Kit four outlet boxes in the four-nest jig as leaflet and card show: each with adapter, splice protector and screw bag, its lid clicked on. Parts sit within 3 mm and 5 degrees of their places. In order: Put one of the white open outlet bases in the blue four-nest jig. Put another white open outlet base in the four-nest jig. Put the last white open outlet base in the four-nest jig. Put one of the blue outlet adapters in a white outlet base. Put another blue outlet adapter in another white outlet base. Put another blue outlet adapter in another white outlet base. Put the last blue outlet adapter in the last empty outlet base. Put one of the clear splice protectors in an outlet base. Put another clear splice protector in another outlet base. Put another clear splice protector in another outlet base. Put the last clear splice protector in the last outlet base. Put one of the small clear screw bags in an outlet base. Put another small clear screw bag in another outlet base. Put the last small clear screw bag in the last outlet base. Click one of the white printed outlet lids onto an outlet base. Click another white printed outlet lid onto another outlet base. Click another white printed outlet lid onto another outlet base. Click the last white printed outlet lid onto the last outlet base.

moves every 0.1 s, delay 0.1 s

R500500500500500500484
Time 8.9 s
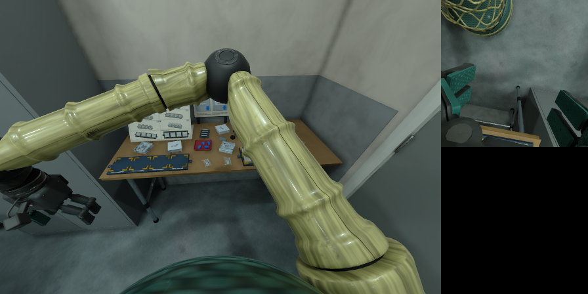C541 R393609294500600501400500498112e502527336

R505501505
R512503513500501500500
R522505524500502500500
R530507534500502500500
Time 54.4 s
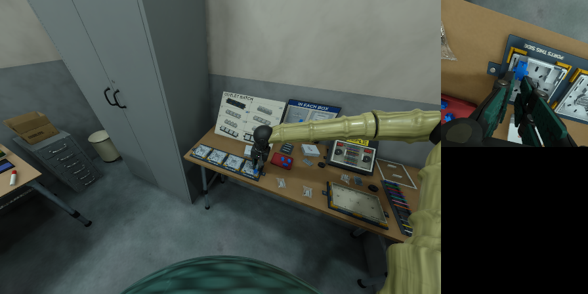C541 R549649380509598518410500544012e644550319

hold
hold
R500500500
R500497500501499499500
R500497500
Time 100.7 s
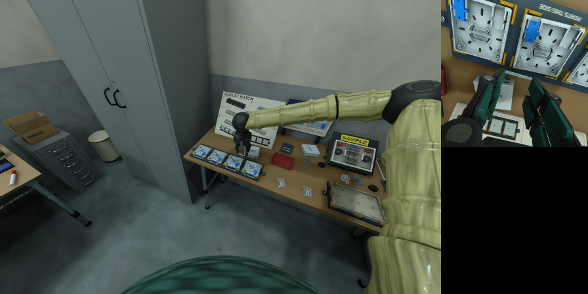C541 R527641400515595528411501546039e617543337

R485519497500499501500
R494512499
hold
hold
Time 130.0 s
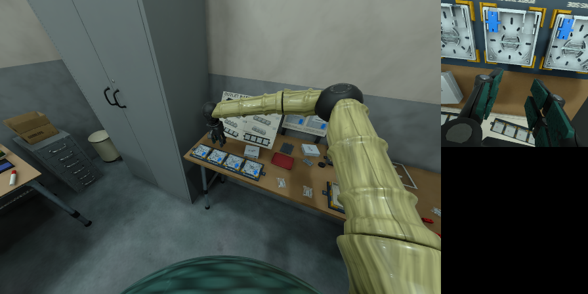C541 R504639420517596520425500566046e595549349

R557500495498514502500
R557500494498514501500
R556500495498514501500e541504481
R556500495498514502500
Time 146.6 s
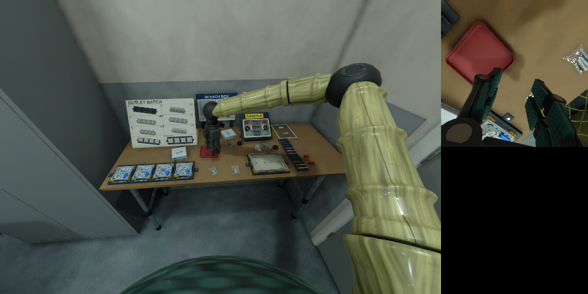C541 R495638403499600500556500417048e592537346

R549500521500482499500e535512492
R549500521501482500500
R550501521501483500500
R549499521500483500500
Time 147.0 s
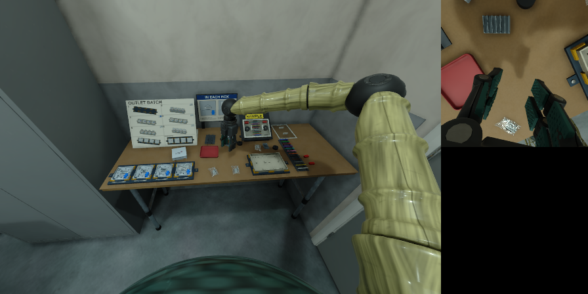C541 R516638412499600500576501435048e606542342

R548499521500482499500
R549500521500482499500
R549501521501482500500
R548501521501483500500
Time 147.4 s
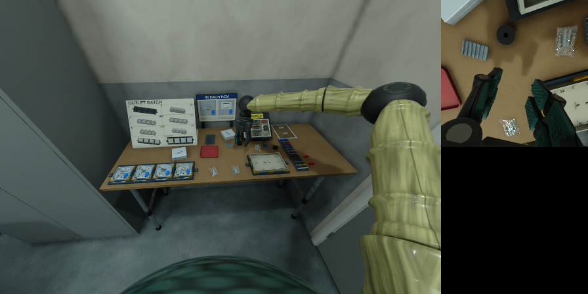C541 R538638421499600500590500457048e617547338

R546504519500483500500
R543508518500484499500
R537516516501487499500
R529522513501490500500
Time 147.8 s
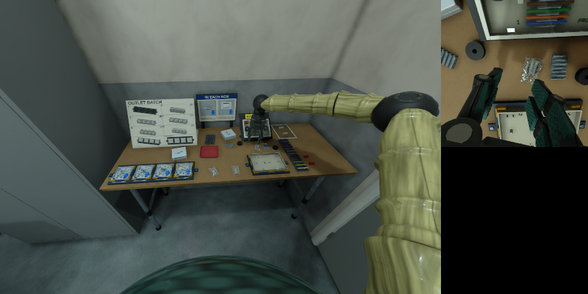C541 R556642429500600500598500479048e624552336

R518525508500493500500
R508522504
R501514500
hold
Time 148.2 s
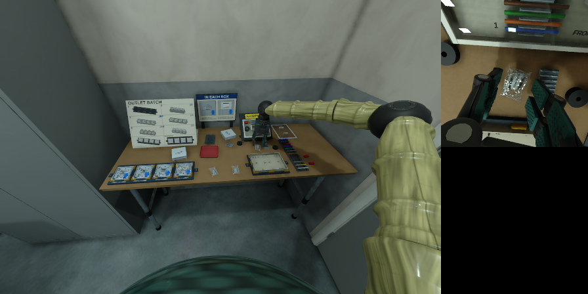C541 R561651431500600499599500485048e625557336

hold
hold
R498508500501499500500e501507501
R499516499501498499500
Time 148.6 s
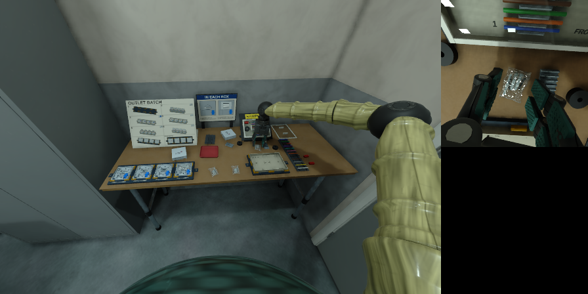C541 R561652431500600500599500486048e625558336

R500517498
R499510500
R499504499
hold
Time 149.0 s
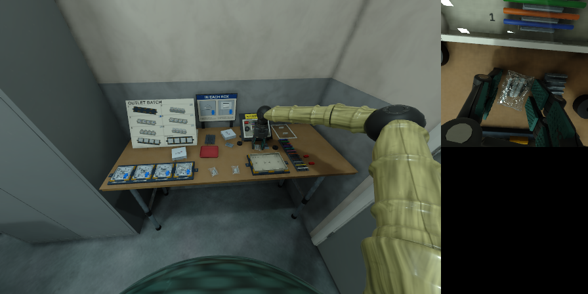C541 R561657431500600501599500487048e625560337

hold
R500502499500500500490
R499502499500500500490
R499502500500500500490
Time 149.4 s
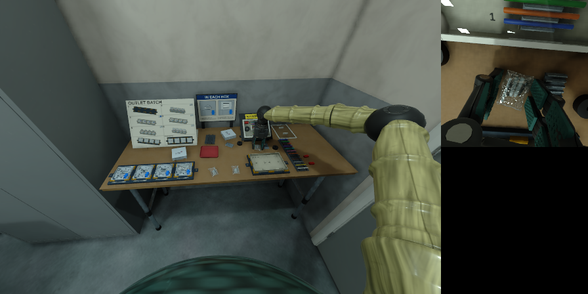C541 R561657431500600500599500487038e625560337

R499503500500500500490
R500503500500500500490
R501503499
hold
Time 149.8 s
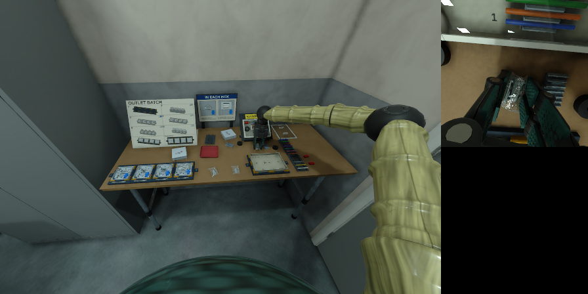C541 R561657431500600500599500487027e625560337

hold
hold
R501501499
R501499499
R501497500
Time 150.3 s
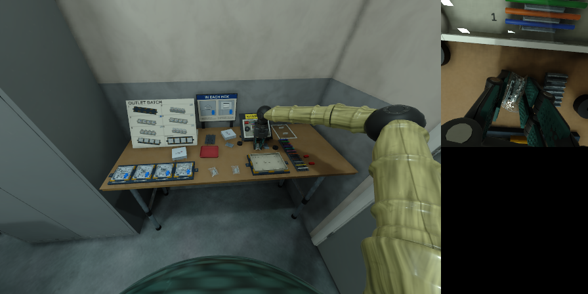C541 R561657431500600500599500487026e625560337

R500493500
R498482499500501500500
R493472498
R484464495500504500500
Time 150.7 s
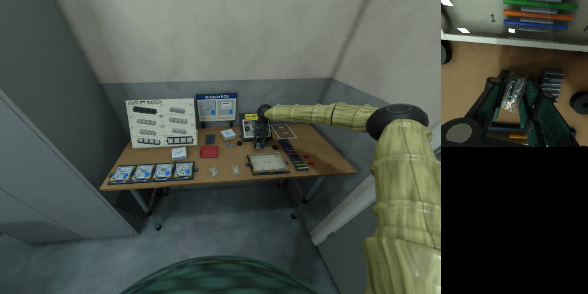C541 R561652431500600500599500486026e625556336

R473463491500508500500
R461471487500511500500
R453482483500513500500
R450492481499515500500
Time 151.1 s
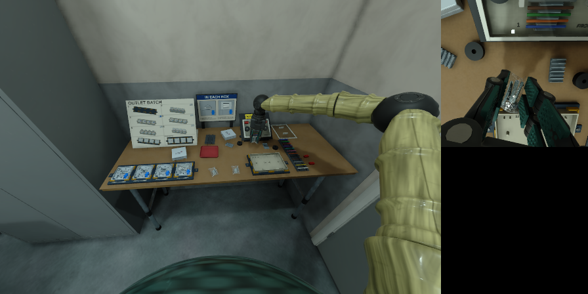C541 R548638426500600501596500474026e620548337

R449496481499515500500
R447499481500515500500e474493512
R447500481500515500500e473494512
R447500481499515500500e470493512
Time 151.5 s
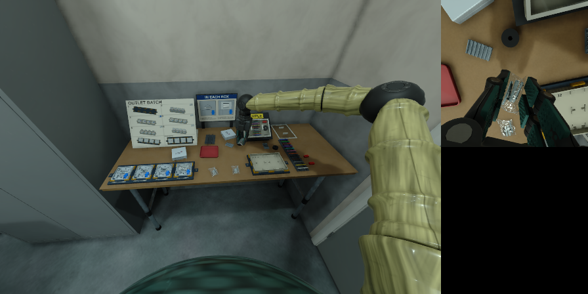C541 R526637418501600501588500453026e609544342

R446499481500515500500e468492512
R446500481500515500500e467492511
R447500481500515501500
R448500482500515501500
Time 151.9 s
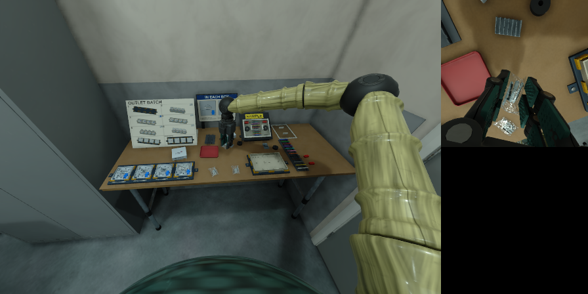C541 R503637410501600500575500434026e595540347

R448499481500515500500
R447499481500515500500
R447500481500515500500
R448500481500515500500
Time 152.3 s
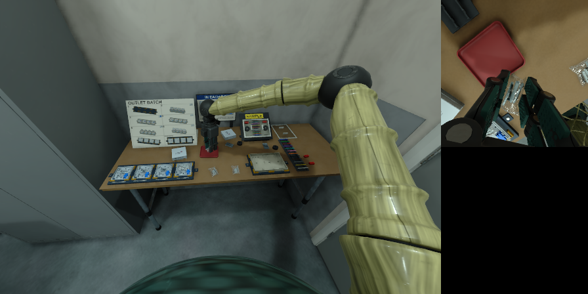C541 R480637402501600500558500419026e577537350

R449500482500515501500
R448500481500515501500
R448500481500515500500e457499502
R447500481500515500500
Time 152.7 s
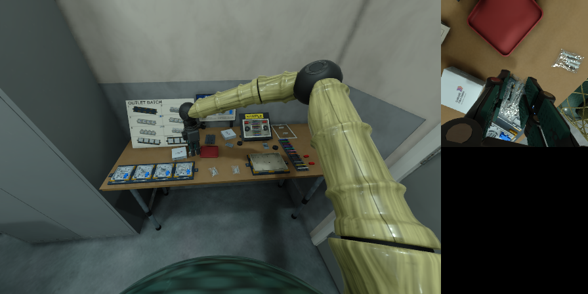C541 R458637394501600500539500408026e558535351

R448500481500515501500
R450501482500514501500
R454503483500513500500
R457508485500512500500
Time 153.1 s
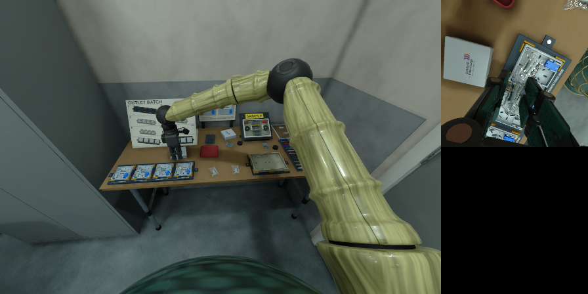C541 R436637387500600500518500402026e539535351

R463513487500510500500
R476517491500507501500
R487519495500504501500
R496515498
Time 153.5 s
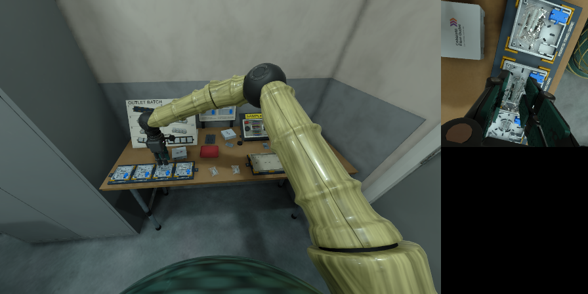C541 R423643382500600500504500400026e528538350

R499509499
R500504500
hold
hold
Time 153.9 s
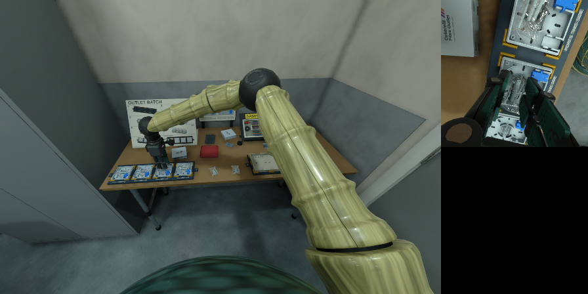C541 R422647382500600500504500400026e527540350

R501499500
hold
hold
hold
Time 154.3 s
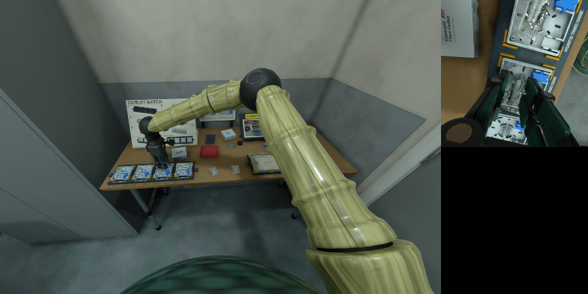C541 R422646382500600500504500400026e527540350

R500504500500501500500
R499508500
R499509500
R500506500
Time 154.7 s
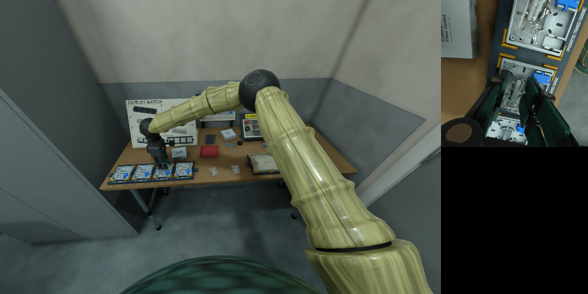C541 R422649382500600499503499400026e526541350

R500503500
hold
R500500500
hold
R500499500501500500522
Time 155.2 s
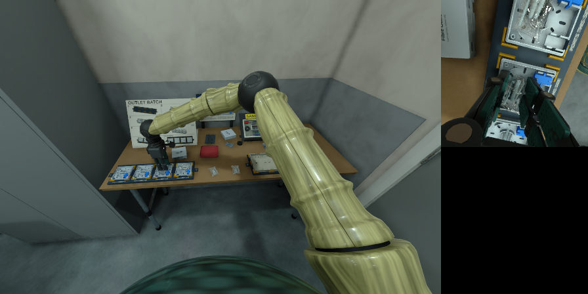C541 R422650382500600500503500400026e526542351

hold
R500500500
hold
hold
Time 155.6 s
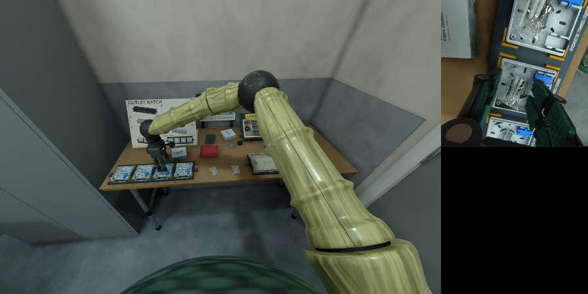C541 R422650382500600500503500400049e526541350

hold
hold
hold
hold
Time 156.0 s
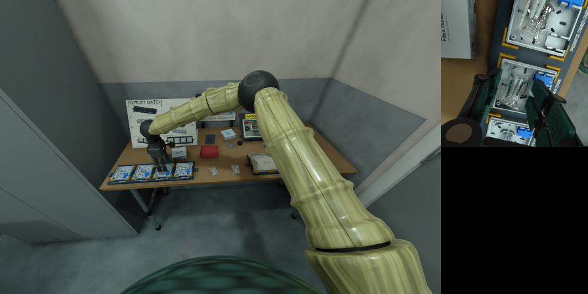C541 R422650382500600500503500400049e526541350

R496496499499500500500
R492493499
R493495499
hold
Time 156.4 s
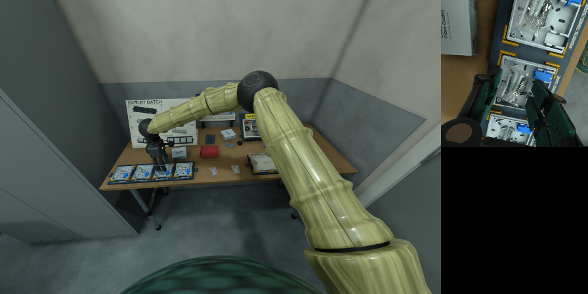C541 R420648382500600499503499400048e525541350

hold
R500500500500500500468
hold
hold
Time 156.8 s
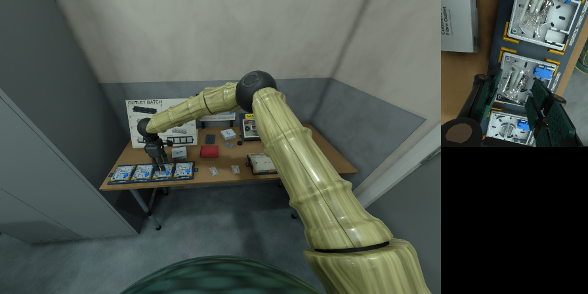C541 R420648382500600499503499400034e524541350

hold
hold
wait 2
R500502500
R500505500
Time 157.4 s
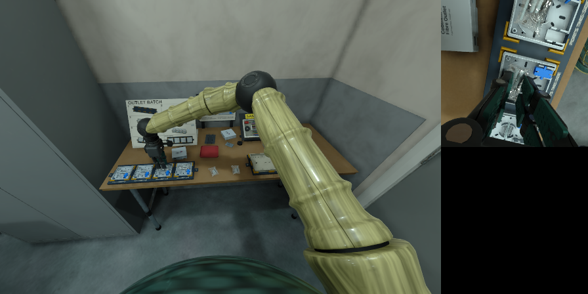C541 R420648382500600499503499400017e524542350

R500506500
R500505500
hold
hold
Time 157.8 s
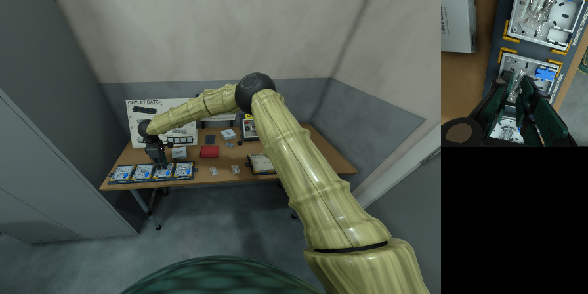C541 R420651382500600499503499400016e524543350

R501500500500499500500
R502500500500497500500
R502500500500496500500
R501500500500497500500
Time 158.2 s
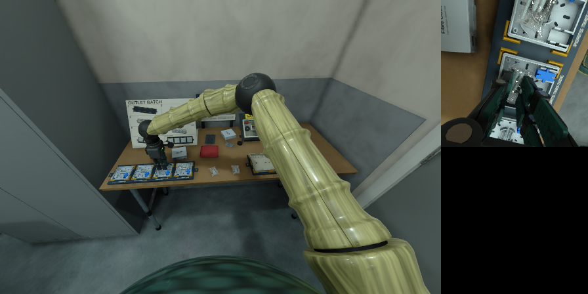C541 R420651382500600499506499400017e525543351

R501500500500497500500
R502500500500497500500
R502499500500498500500
R500499500500499500500
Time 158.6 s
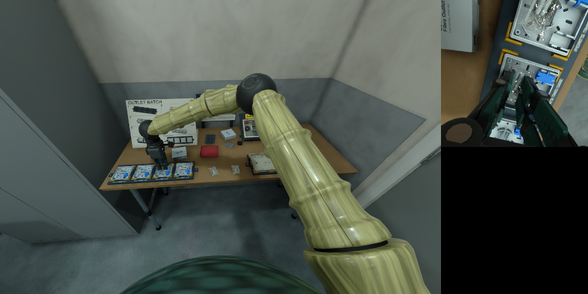C541 R421651382500600499510499401016e525543351

R499497500
R500495499
R501493500
R500494500
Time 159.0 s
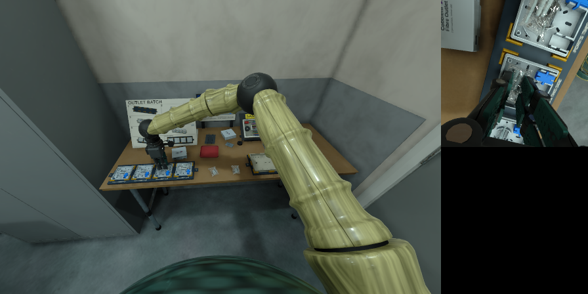C541 R421649382500600499511499401016e526542351

R500496500
R500499500500500500530
R500500500500501500500
R499500500
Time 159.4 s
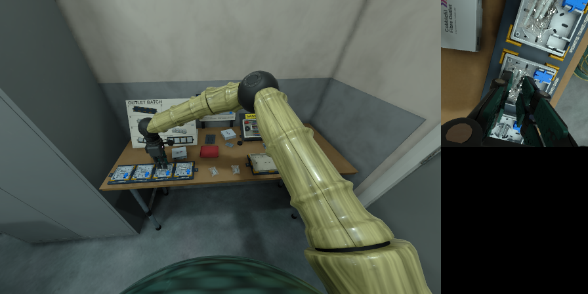C541 R421648382500600499511499401033e526542350

R499500500500501500500
hold
hold
R501500501500502500500
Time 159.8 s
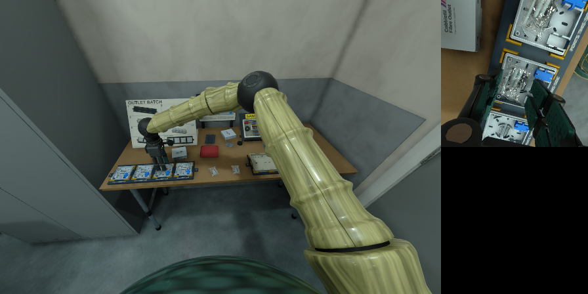C541 R421648382500600499509499400046e526542350

R501500502501504500500
R501500501
R500500500500501500500
R500500500
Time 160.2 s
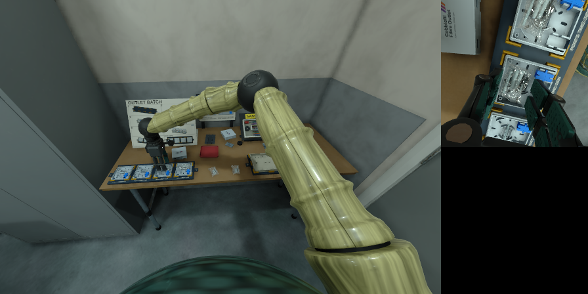C541 R421648382500600500506500400046e526541350

hold
R500500500500500500470
hold
hold
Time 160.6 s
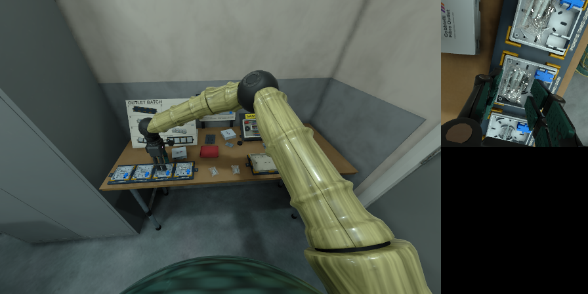C541 R421648382500600500506500400038e526541350

hold
hold
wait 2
R500502499
R500505499
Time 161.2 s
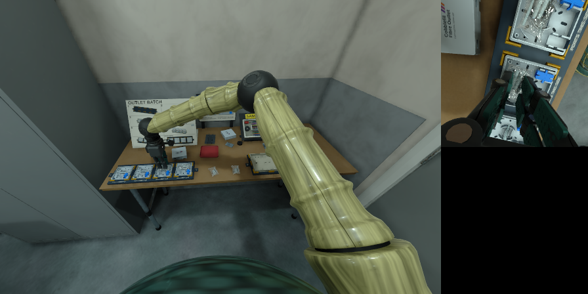C541 R421648382500600500506500400017e526541350

R500506500
R500505500
hold
hold
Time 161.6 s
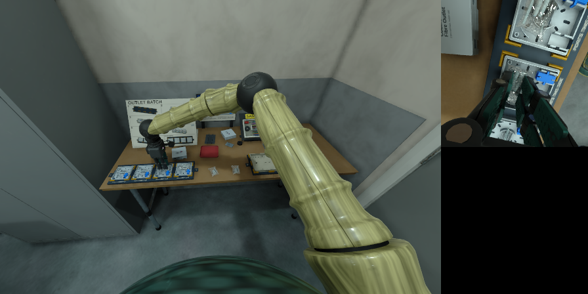C541 R421651382500600500506500400016e525542351

hold
R500500500500499500500
R500500499
R500500499500499500500
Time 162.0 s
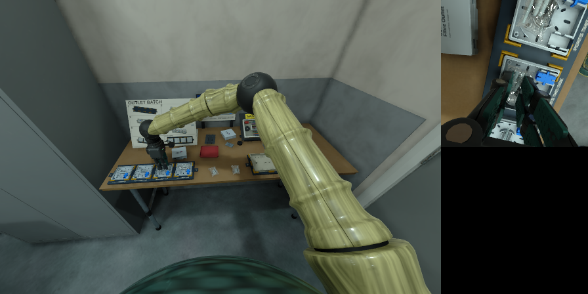C541 R421651382500600500506500400016e525542351

R500500499500499500500
R500500499500499500500
hold
R500499499
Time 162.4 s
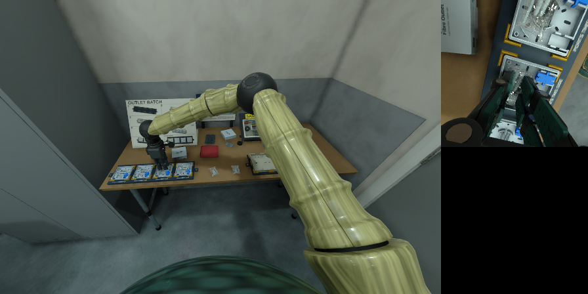C541 R421651382500600500508500400016e525542351

R500497499
R500495500
R500493500
R500493500
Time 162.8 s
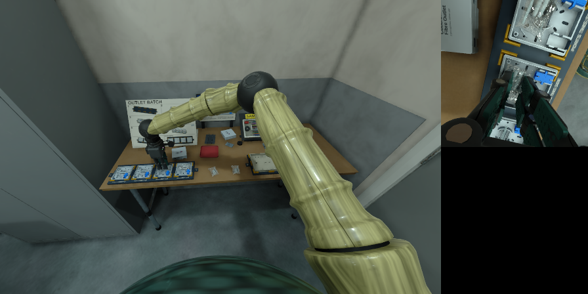C541 R421649382500600500508500400016e526541350

hold
R499499500500500500530
hold
R500500500
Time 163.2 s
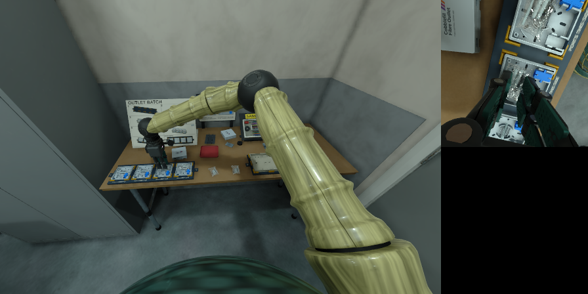C541 R421648382500600500508500400040e526541350

hold
hold
hold
R500501501500502500470
R501502501
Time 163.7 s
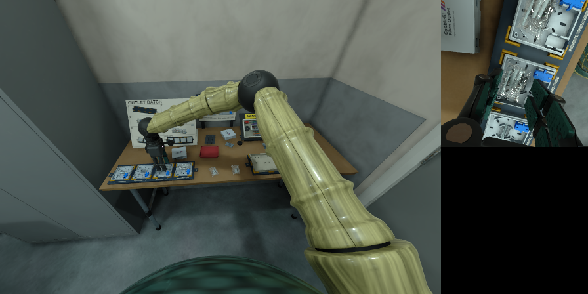C541 R421648382500600500507500400046e526541350

R501502501500502500500
hold
R500502500
R500504499
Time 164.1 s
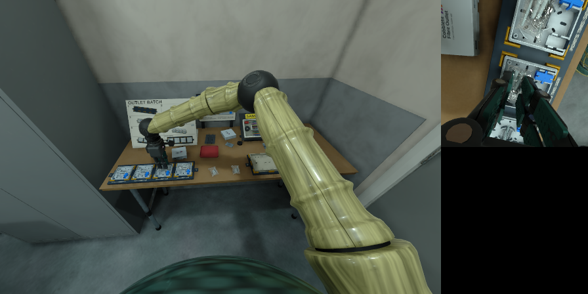C541 R421649382500600500505500400016e526541350

R500505500
R500505500
hold
hold
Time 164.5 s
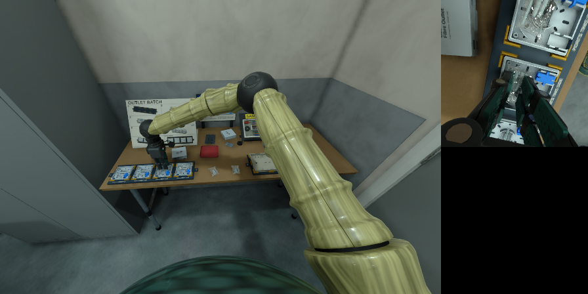C541 R421651382500600500505500400016e525542351

R500500499500499500500
hold
R500500498500499500500
R500499498500499500500
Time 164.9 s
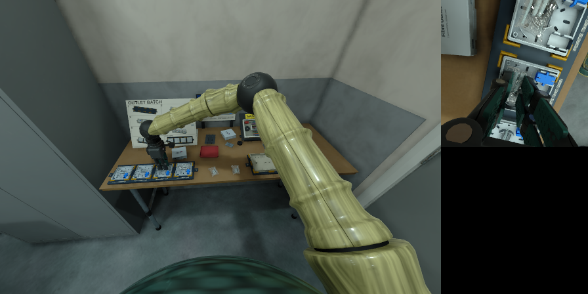C541 R421651382500600500506500400016e525542351

R500499498500499500500
R501500498500499500500
R501500498500499500500
R500500499
